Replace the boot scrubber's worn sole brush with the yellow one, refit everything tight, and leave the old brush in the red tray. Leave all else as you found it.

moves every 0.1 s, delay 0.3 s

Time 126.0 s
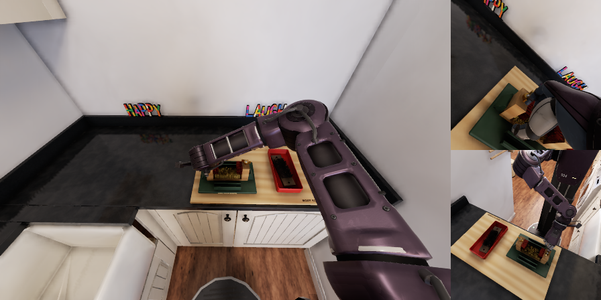C544 R479621345500600500509500600026t513513604i511567605m505537563r491534555l482533550e538546312

R501500517i501501500
R508501514i500503501
R513501510i500505501
R517501504i500507501
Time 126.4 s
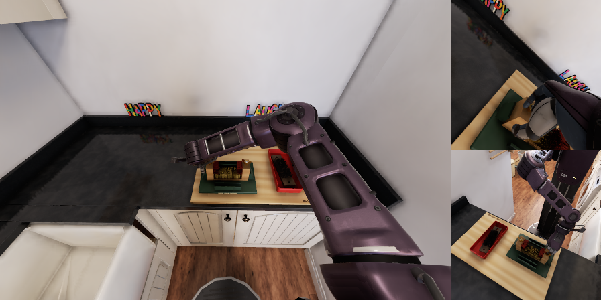C544 R476621350500600500509500600022t513513604i513559605m505537563r491534555l482533550e534547312

R518501498i499507500
R518501491i499507500
R514501486i498506500
R507501484
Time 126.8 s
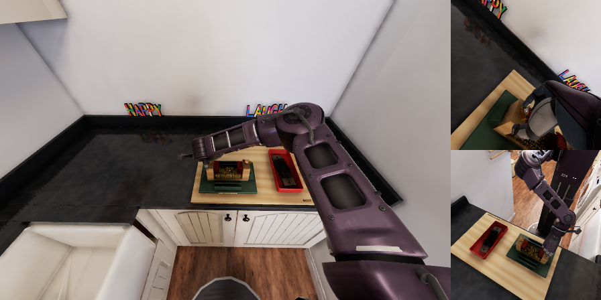C544 R481621353500600500508500600023t513514604i514562605m505537563r491534555l482533550e538547312

R500500484i498498500
Ri499495500
R497499494i499493500
Ri500492500
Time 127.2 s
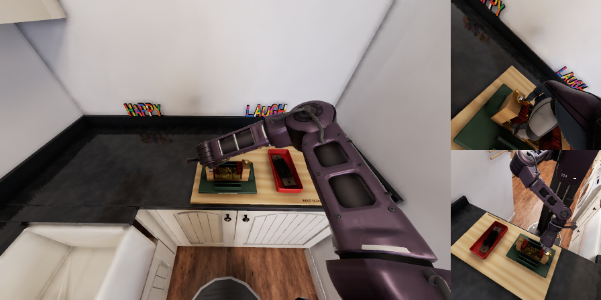C544 R485621348500600500508500600028t513514604i513572605m505537563r491534555l482533550e542546311

Ri501491500
Ri501491500
R498499497i501491500
R496499495i501492499
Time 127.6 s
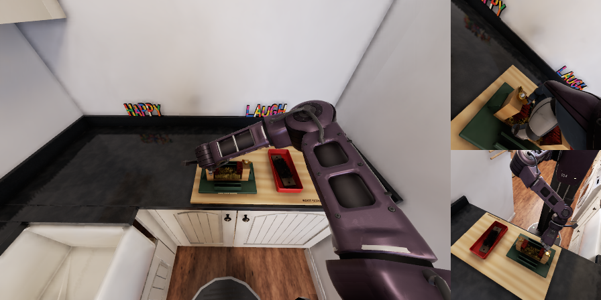C544 R484621347500600500509500600027t513513604i511570605m505537563r491534555l482533550e542546311

R495499494i502492499
R494499494
R493499495
R492500495
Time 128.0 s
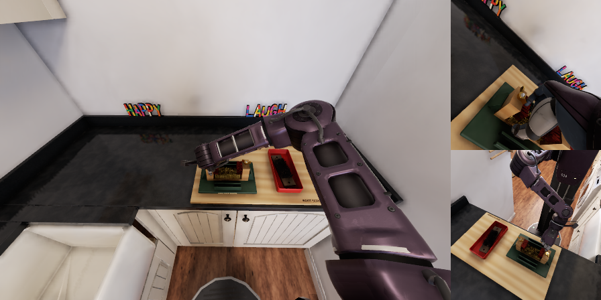C544 R484621346500600500509500600025t513513604i512566605m505537563r491534555l482533550e541546311

R491500495
R490499496
R490499497
R490499498
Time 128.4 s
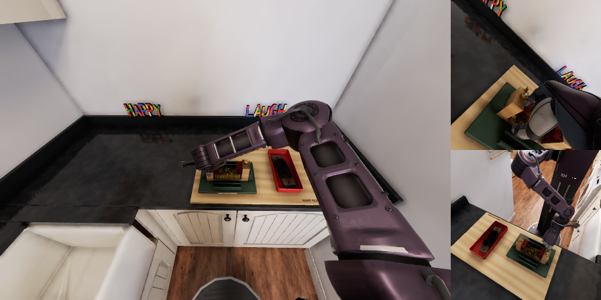C544 R482621345500600500509500600024t513513604i512565605m505537563r491534555l482533550e540546311

R490499500i503496500
R489499501i503497500
R499500499500500500500
Ri503499501
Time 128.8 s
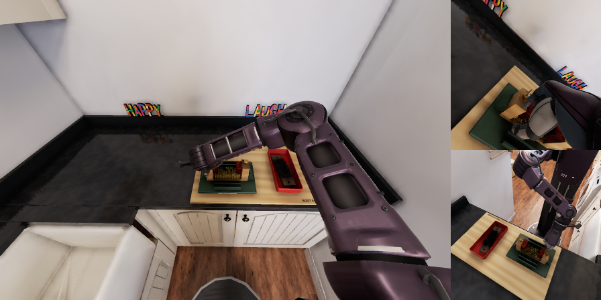C544 R480621345500600500510500600024t513513604i512563605m505537563r491534555l482533550e537546312

Ri503500501
hold
Ri501501500
R497500499i501502500
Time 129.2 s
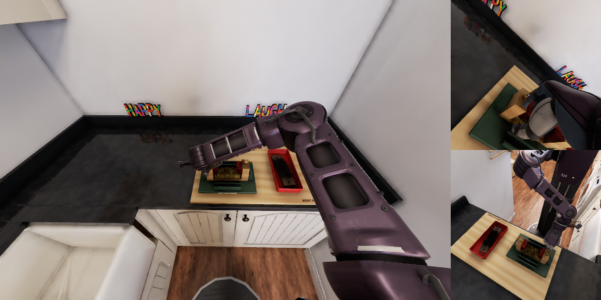C544 R480621345500600500511500599023t513514604i513562605m505537563r491534555l482533550e538546312

R498500499
R502499500500498500500i501503500
R506497501i500503500
R505491501
R502485500i499501500
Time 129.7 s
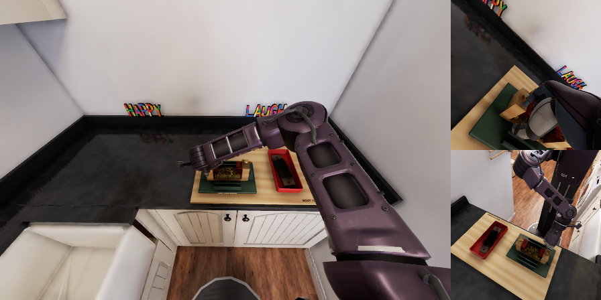C544 R481621345500600500510500599023t513514604i514563605m505537563r491534555l482533550e538546312

R500483499i499500500
R502484499
R511484501500498500500
R522484503500496500500
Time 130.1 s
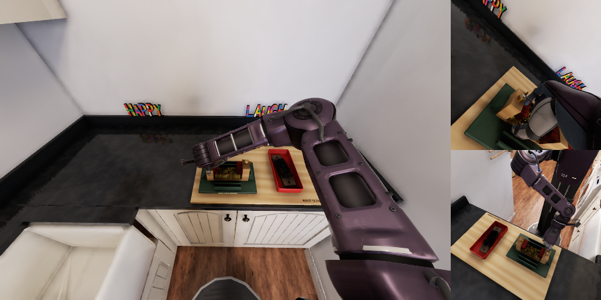C544 R483618345500600500509500600025t513514604i514566605m505537563r491534555l482533550e541544311

R536487506500495500500
R545492508500495500500
R550495509500494500500
R550498508500494500500
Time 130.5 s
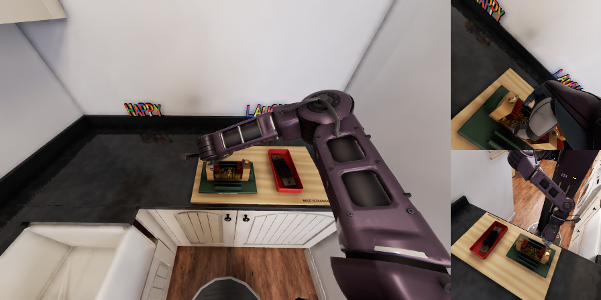C544 R487612346500600500506500600025t513514604i513566605m505537563r491534555l482533550e547539310

R548501508500494499500
R545504507500495499500e535500483
R535507506500496500500e527503486
R525508504500497500500e522509489
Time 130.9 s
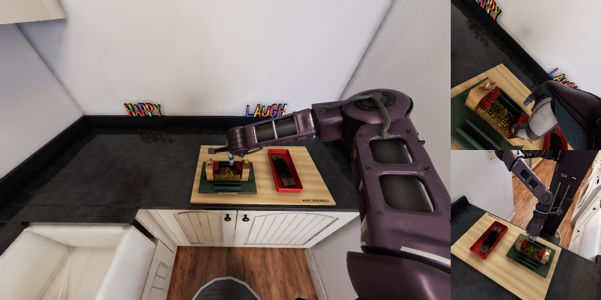C544 R506610350500600500498500600025t513514604i513566605m505537563r491534555l482533550e565538305

R512508502e513514495
R503506500e507512498
R499504499e502506500
hold
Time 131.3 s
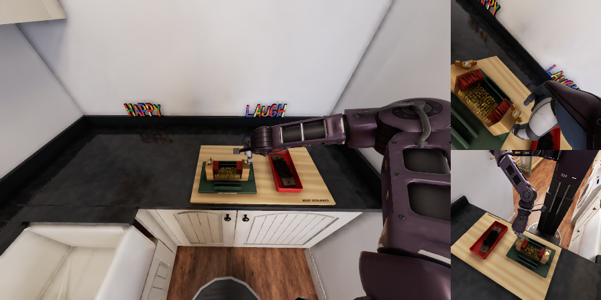C544 R522612352500600500492500600025t513514604i513566605m505537563r491534555l482533550e577539299

hold
hold
hold
R499511499
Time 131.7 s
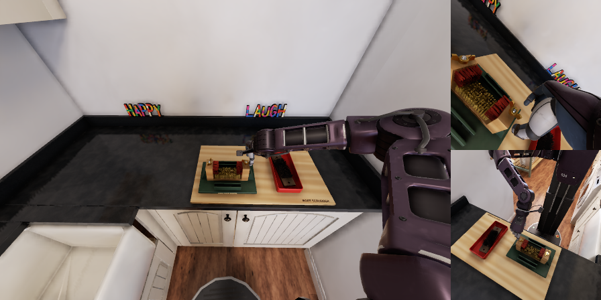C544 R523614352500600500492500600025t513514604i513566605m505537563r491534555l482533550e579543298

R500521499
R504519495
R508507490
R507500485
R503498482
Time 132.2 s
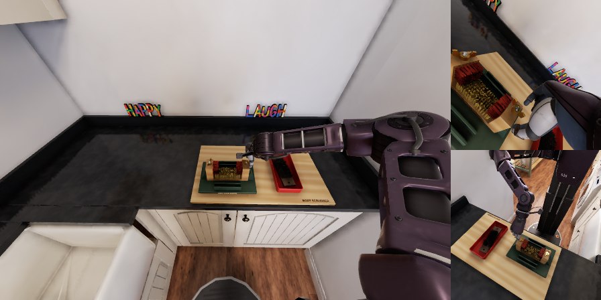C544 R523619352500600500492500600025t513514604i513566605m505537563r491534555l482533550e579545299

R495499482
R489500484i500496500
R483500489i500494500
R481499495
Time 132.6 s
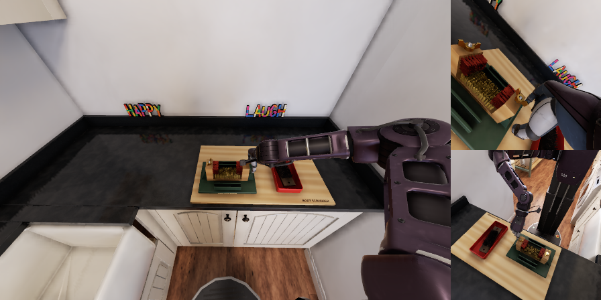C544 R525620348500600500492500600026t513514604i513569606m505537563r491534555l482533550e582547296

R481499502i502494499
R483500508
R489501514
R495501517i501501501
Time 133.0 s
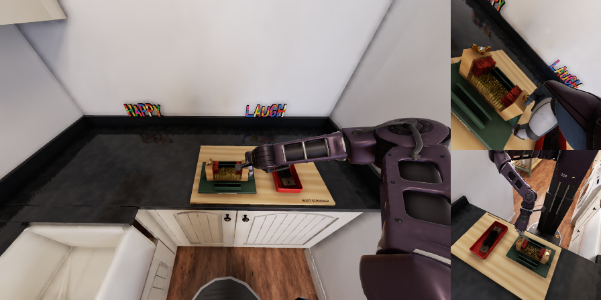C544 R521621344500600500492500600025t513514604i511566605m505537563r491534555l482533550e580547298

R503501516i501503501
R509501514i500504501
R515501509i500506501
R518500504i499506501
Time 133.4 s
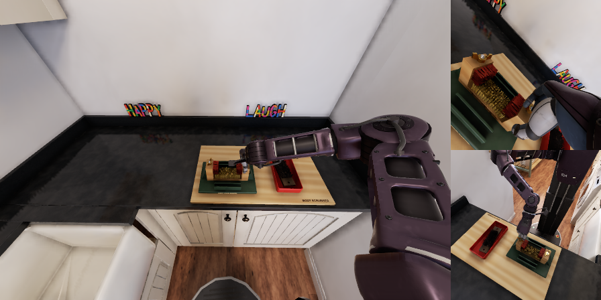C544 R517620349500600500492500600022t513514604i513560604m505537563r491534555l482533550e575547301

R517500496i499506500e512497492
R515500489
R509500484i498501500
R504499481i498498500
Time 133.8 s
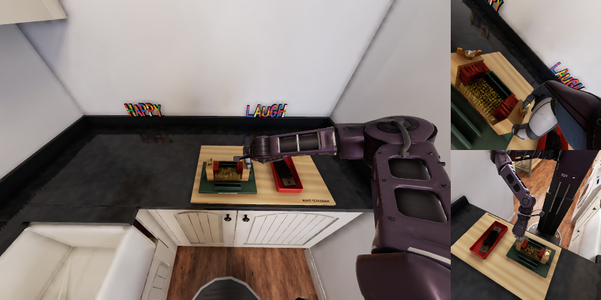C544 R522621352500600500491500600024t513514604i514564606m505537563r491534555l482533550e578547300

R495499481i498496500
R489499484i499493500
R483500490i500492499
R481500495i502491499
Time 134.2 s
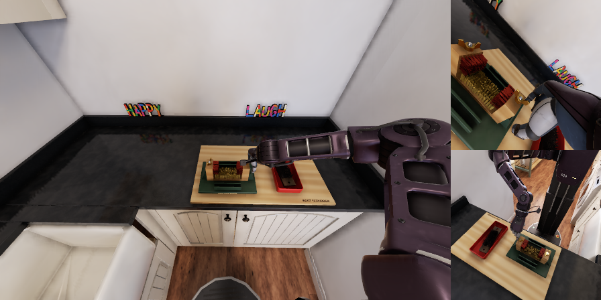C544 R526621347500600500491500600028t513514604i512572606m505537563r491534555l482533550e582547296

R481500502i502492499
R483499508i502494500
R488500513
R494501517i501501501
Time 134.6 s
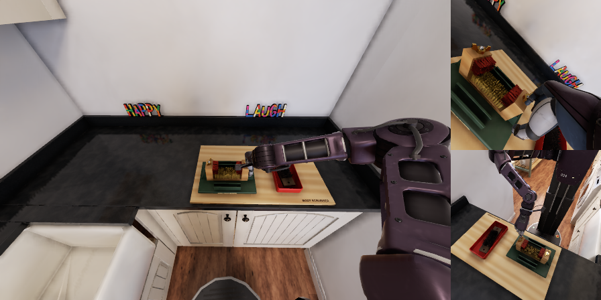C544 R521621344500600500492500600026t513513604i511567605m505537563r491534555l482533550e580547298

R502501517i501503501
R509501514i501505501
R515501509i500506501
R517501504i499507501
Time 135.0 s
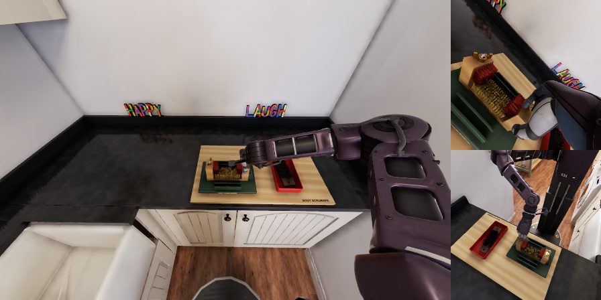C544 R517620349500600500492500600022t513513604i513559604m505537563r491534555l482533550e575547301

R512500501i499507500
R506500500
Ri498502499
Ri498500500
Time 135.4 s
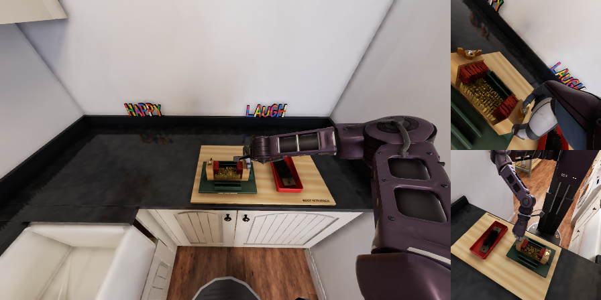C544 R522621352500600500491500600024t513514604i514564606m505537563r491534555l482533550e578548300

Ri498499500
R501499497
R506499492i499498500
R509500487i499497500e510497493
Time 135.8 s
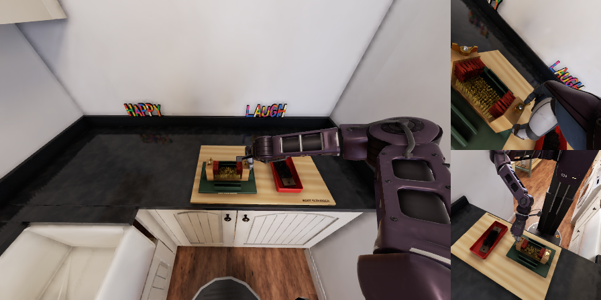C544 R523621353500600500491500600026t513514604i513569605m505537563r491534555l482533550e579547299

R507500483i499496500
R501499482i500495500
R494499482i500494499
R487499486i501493499
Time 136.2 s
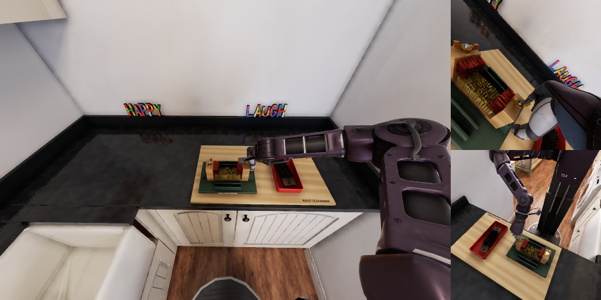C544 R525621350500600500491500600027t513513604i512569606m505537563r491534555l482533550e581547297

R482500491i501493499
R481500497i502494500
R481500504
R485500510
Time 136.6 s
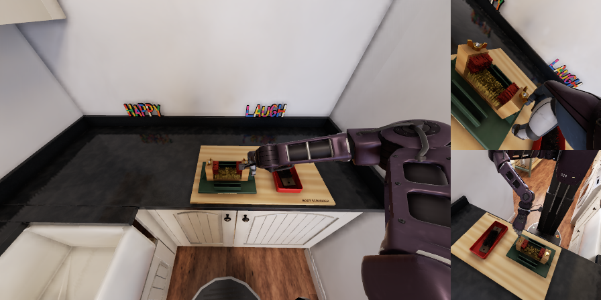C544 R523621344500600500492500600026t513513604i511567605m505537563r491534555l482533550e582547297

R491500515i501500501
R498501517i501502501
R504501517i501504501
R510501513i501505500
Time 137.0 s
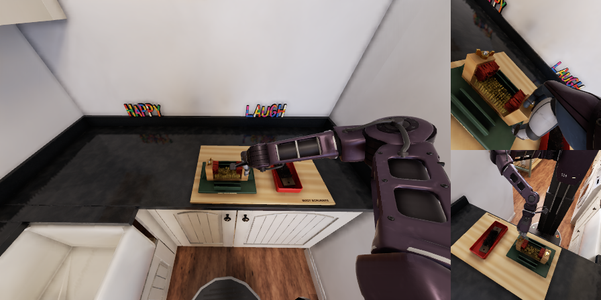C544 R517621346500600500492500600022t513513604i512561605m505537563r491534555l482533550e577548301

R515501508i500506500
R518500502i499507500
R518500495i499506500
R515500488i499504500
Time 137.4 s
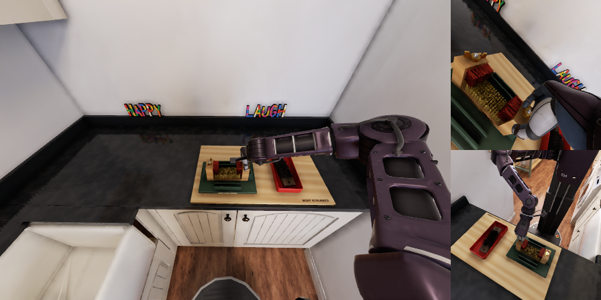C544 R519621352500600500491500600022t513514604i514560605m505537563r491534555l482533550e576548301

R508500483i499501500
R501499481i498498500
R494499482i498495500e501498499
R487500485i499492500e496498503
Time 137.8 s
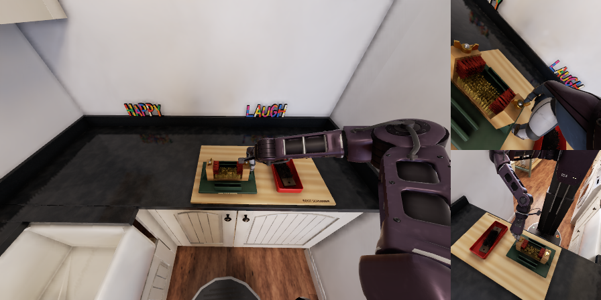C544 R525621350500600500491500600027t513514604i514570605m505537563r491534555l482533550e581548297

R483500490i500491500e492500506
R480500496i501490500e489502508
R481499504i502492500e486500509
R484499510e485499509
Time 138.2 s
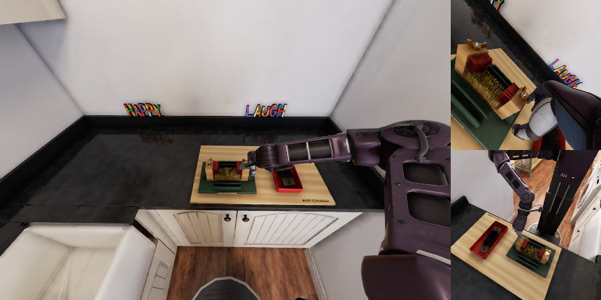C544 R524621344500600500492500600028t513513604i511572605m505537563r491534555l482533550e582547297

R490500515
R496501517i501501500
R504501516i501503500
R510501513i501505500
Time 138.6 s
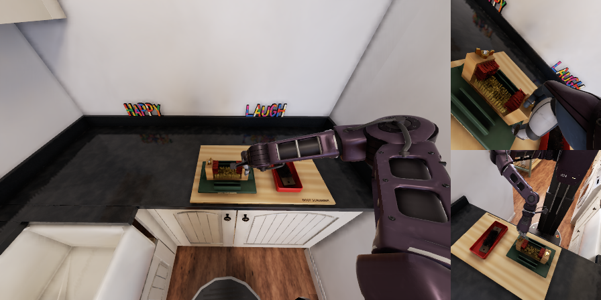C544 R518621346500600500492500600023t513513604i512561605m505537563r491534555l482533550e576547301

R516501508i500507500
R518501502i499507501
R517500494i499506501
R514500488i498504500
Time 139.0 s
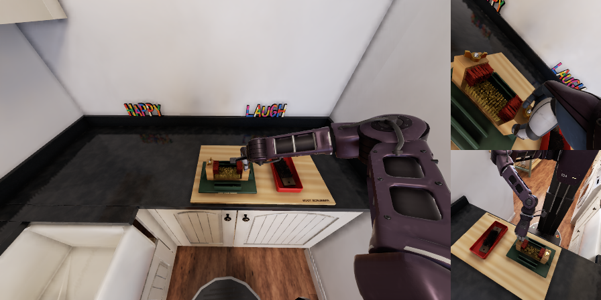C544 R519621352500600500491500600021t513514604i514559605m505537563r491534555l482533550e576547301

R508500484i498501500
R503500485i498498500
R499499490i499495500
Ri500493500
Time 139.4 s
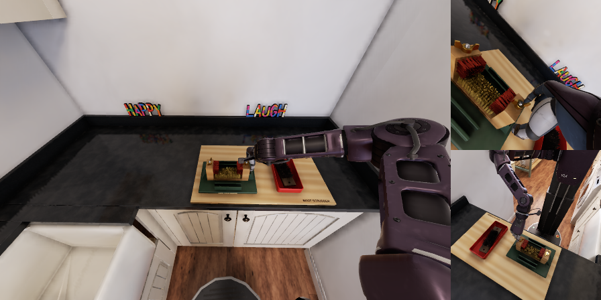C544 R525621350500600500491500600027t513514604i514570606m505537563r491534555l482533550e581547297

Ri500492500
R499499498i501492499
Ri501492499
R499499496i501492499
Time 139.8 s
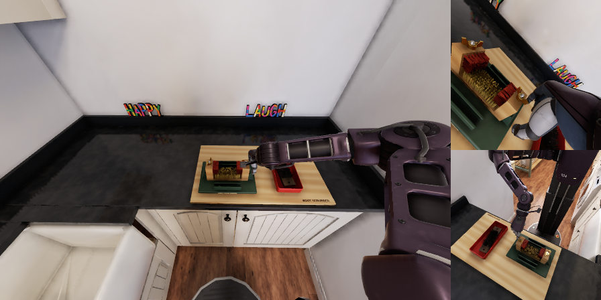C544 R526621347500600500492500600028t513513604i512571605m505537563r491534555l482533550e582548296

R497499495i501493500
R496499494
R495500493
R494500493
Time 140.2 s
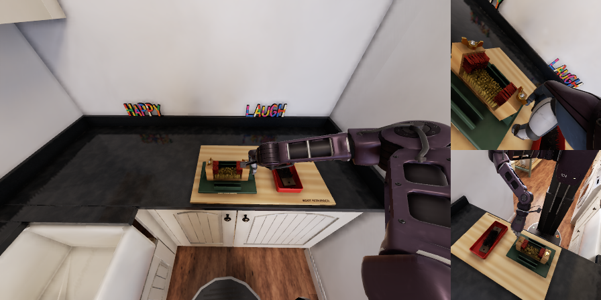C544 R526621346500600500492500600025t513513604i512566605m505537563r491534555l482533550e583548296

R493500494i502495500
R493499495
R492499495
R491499496
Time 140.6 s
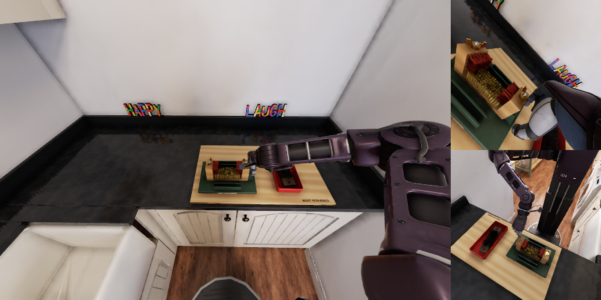C544 R524621345500600500492500600025t513513604i512565605m505537563r491534555l482533550e582548296

R490499497i502494499
R489499497
R489499498i503496500
R499499499500500500500
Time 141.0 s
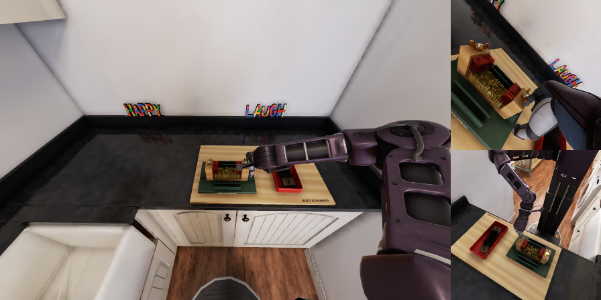C544 R522621344500600500493500600025t513514604i512566605m505537563r491534555l482533550e581548297

Ri503497500
hold
Ri501500500
hold
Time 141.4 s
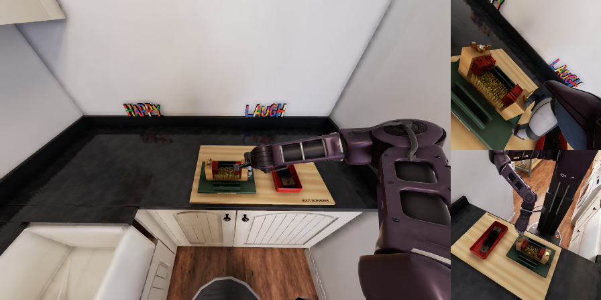C544 R521621344500600500493500600024t513514604i512563605m505537563r491534555l482533550e579548298

Ri501501500
R498499499i501502500
R502498501500498500500
R505496502i501502501
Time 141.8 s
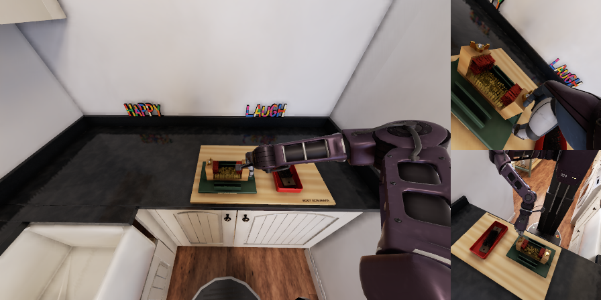C544 R522621344501600500493500600023t513514604i513562605m505537563r491534555l482533550e580548298

R505490502501498500500i501503501
R502483501i499502500
R500474500500501500500
R499470499
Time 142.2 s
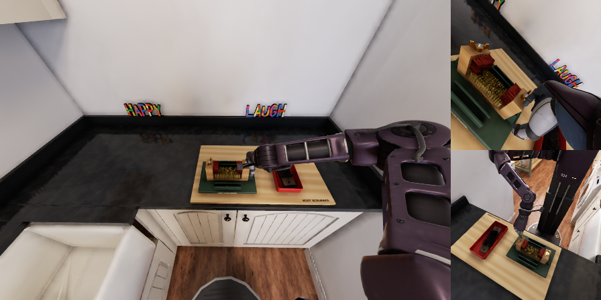C544 R524621344500600500492500600024t513514604i514564605m505537563r491534555l482533550e582548297

R499479499i499500500
R499491499
R499499499
hold
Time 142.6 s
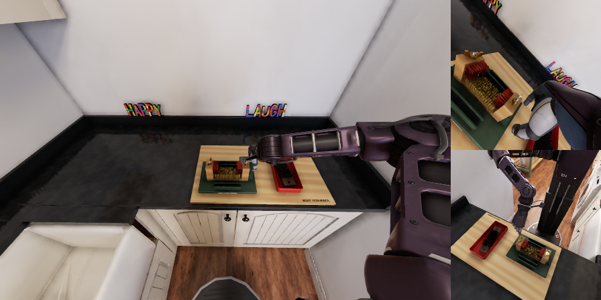C544 R525612345500600500492500600025t513514604i513566605m505537563r491534555l482533550e584543295

hold
hold
R499489492t500493500i500507500
R499479485t500481500i500518500
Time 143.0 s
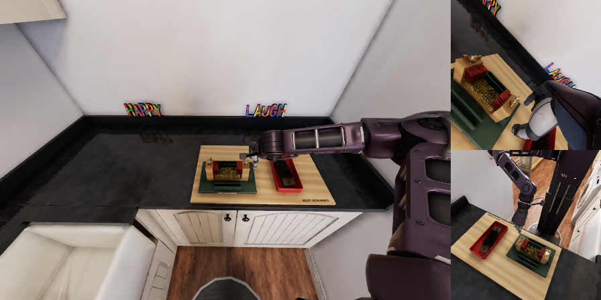C544 R525610345500600500492500600025t513514604i513566605m505537563r491534555l482533550e584542294

R498472481t500477499i500522499
R498472481e506482490
R499475483
R499479485
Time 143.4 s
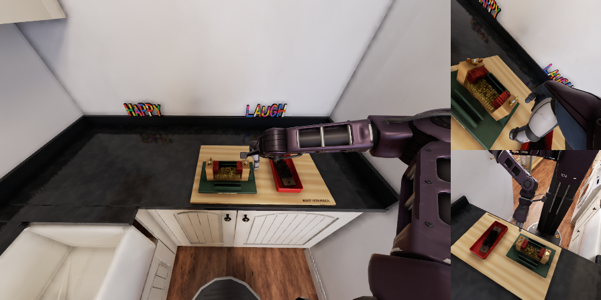C544 R524605341500600500492500600043t513502605i512578606m505537563r491534555l482533550e585540293

R499487491
hold
hold
hold
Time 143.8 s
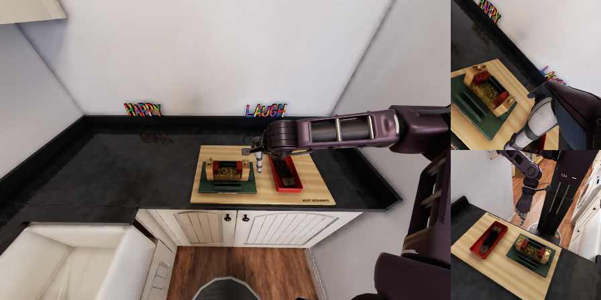C544 R524595335500600500492500600060t513489603i513587604m505537563r491534555l482533550e588534289

hold
hold
hold
hold
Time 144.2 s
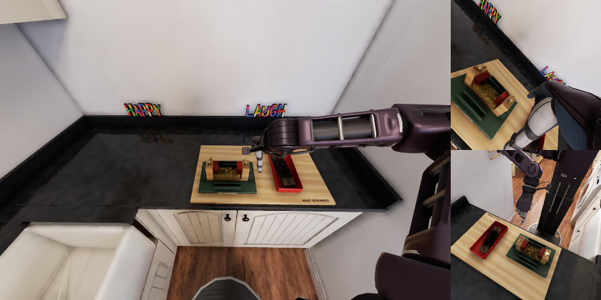C544 R524595335500600500492500600060t513489603i513587604m505537563r491534555l482533550e588533289

hold
hold
hold
hold
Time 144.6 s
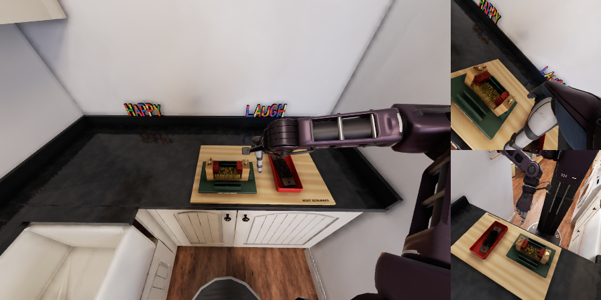C544 R524595335500600500492500600060t513489603i513587604m505537563r491534555l482533550e588533289

hold
hold
hold
hold
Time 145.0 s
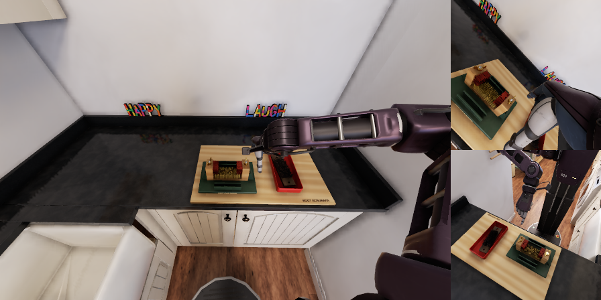C544 R524595335500600500492500600060t513489603i513587604m505537563r491534555l482533550e588533289

done
